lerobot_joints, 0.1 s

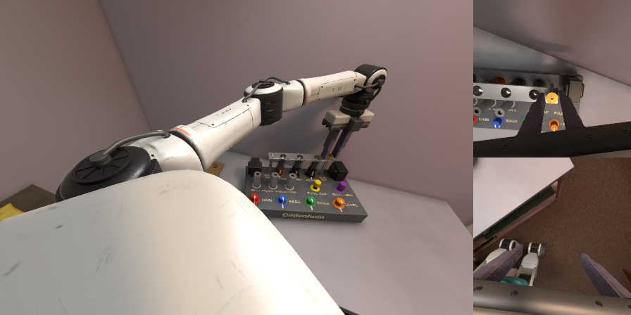R joints 110 63 -77 123 -64 110 -114, 330 -260 1092, 0 0 -100, 0 -100 0, 128. L joints 92 27 -84 41 -94 96 -96, 630 315 970, 0 0 -100, 94 -33 0, 31. Torso joints 358. Base. Head 62 40. Camera 110 75 1337, 36 68 -64, 88 -47 0
{"right_j1.pos": 110.0, "right_j2.pos": 62.6, "right_j3.pos": -77.2, "right_j4.pos": 122.8, "right_j5.pos": -64.5, "right_j6.pos": 109.8, "right_j7.pos": -114.2, "right_grip.pos": 100, "left_j1.pos": 92.4, "left_j2.pos": 27.1, "left_j3.pos": -83.7, "left_j4.pos": 40.6, "left_j5.pos": -94.3, "left_j6.pos": 96.4, "left_j7.pos": -96.1, "left_grip.pos": 24, "t1.pos": 358.0, "forward.pos": 0.0, "left.pos": 0.0, "turn_left.pos": 0.0, "pan.pos": 62.0, "tilt.pos": 40.0}

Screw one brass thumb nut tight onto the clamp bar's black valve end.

{"right_j1.pos": 110.0, "right_j2.pos": 62.6, "right_j3.pos": -77.2, "right_j4.pos": 122.8, "right_j5.pos": -64.5, "right_j6.pos": 109.8, "right_j7.pos": -114.2, "right_grip.pos": 100, "left_j1.pos": 92.3, "left_j2.pos": 27.0, "left_j3.pos": -83.4, "left_j4.pos": 40.5, "left_j5.pos": -94.6, "left_j6.pos": 96.6, "left_j7.pos": -69.7, "left_grip.pos": 24, "t1.pos": 358.0, "forward.pos": 0.0, "left.pos": 0.0, "turn_left.pos": 0.0, "pan.pos": 62.0, "tilt.pos": 40.0}
